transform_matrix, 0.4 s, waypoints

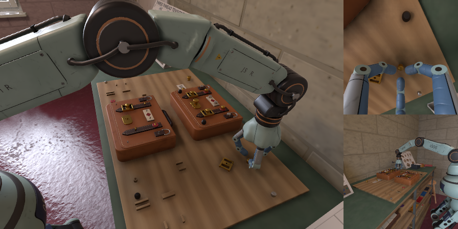R 584 -307 32, 0 0 -100, 9 -100 0, 22, tips 0 -19 132, 16 10 132, -17 10 132. Base. Camera 146 -437 503, 52 58 -63, 76 -65 3
matrix: 0.996 0.088 0.003 0.584 0.088 -0.996 -0.002 -0.307 0.003 0.003 -1.000 0.032; gripper: 0.022; thumb: 0.000 -0.019 0.132; index: 0.016 0.010 0.132; middle: -0.017 0.010 0.132
base: 0.000 0.000 0.000

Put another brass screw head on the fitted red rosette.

matrix: 0.996 0.088 0.005 0.584 0.088 -0.996 -0.003 -0.306 0.004 0.004 -1.000 0.010; thumb: 0.000 -0.019 0.133
